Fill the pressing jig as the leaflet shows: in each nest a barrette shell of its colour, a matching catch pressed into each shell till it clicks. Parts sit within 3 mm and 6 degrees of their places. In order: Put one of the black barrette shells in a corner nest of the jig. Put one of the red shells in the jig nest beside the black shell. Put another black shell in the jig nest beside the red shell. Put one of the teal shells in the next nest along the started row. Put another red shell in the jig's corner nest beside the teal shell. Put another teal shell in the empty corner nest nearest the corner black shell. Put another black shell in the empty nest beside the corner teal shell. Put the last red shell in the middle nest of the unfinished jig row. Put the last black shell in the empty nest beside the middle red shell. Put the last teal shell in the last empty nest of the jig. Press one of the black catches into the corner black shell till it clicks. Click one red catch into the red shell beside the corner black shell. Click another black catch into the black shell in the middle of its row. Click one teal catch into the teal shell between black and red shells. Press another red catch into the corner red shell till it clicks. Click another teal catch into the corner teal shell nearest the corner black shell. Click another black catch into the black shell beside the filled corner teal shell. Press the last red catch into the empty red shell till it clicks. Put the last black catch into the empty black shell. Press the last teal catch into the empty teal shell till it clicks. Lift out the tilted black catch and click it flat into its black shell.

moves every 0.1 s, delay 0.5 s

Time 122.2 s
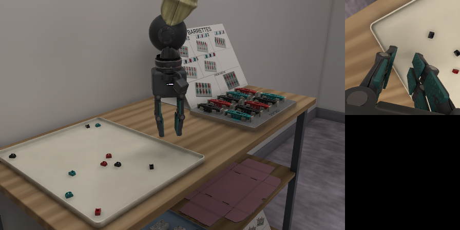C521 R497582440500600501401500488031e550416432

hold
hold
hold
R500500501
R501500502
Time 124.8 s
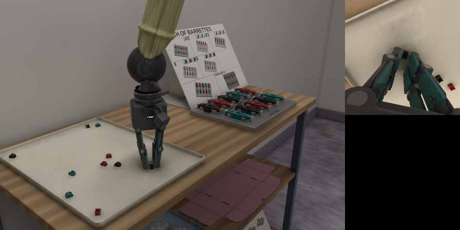C521 R487597430500600500402500479016e534428426

R511472521500495500500
R517476534500491500500
R521481543500489500500
R524490550500488499500
R526497554500488499500
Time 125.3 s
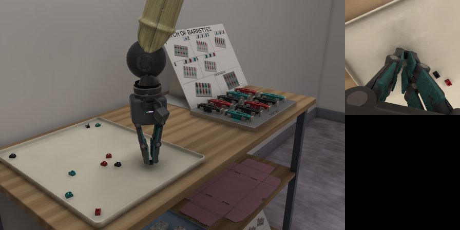C521 R487593430500600500402500479009e537425427

R526500555500488500500e532504547
R527500556500487500500e535506547
R527500555501487499500e536507543
R527500555501488499500
R527500556501488500500
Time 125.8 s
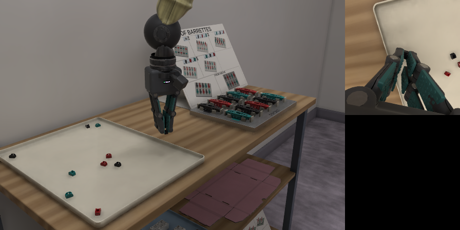C521 R497581449500600500407500463009e554417444

R527500556501487500500
R526499555501487500500e541513534
R526499555501488500500e543516534
R524503550501491500500e536517529
R521505545501493500500
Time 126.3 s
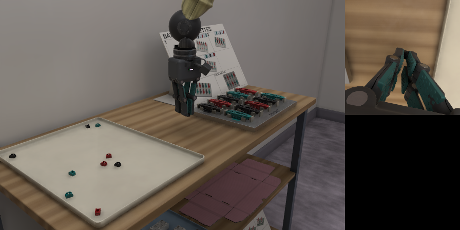C521 R511581479500600499418500442009e574421469

R515506534
R511505523
R506502511
hold
R499499499500500499500
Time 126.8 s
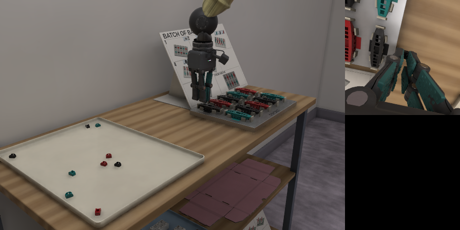C521 R526582509499600500433499426009e598429488

hold
R499500499500500500500
hold
hold
hold
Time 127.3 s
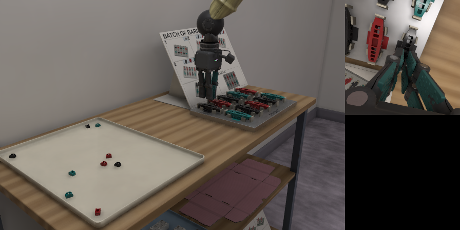C521 R531584521499600500435500424009e603433493

hold
hold
hold
hold
hold
R499505499
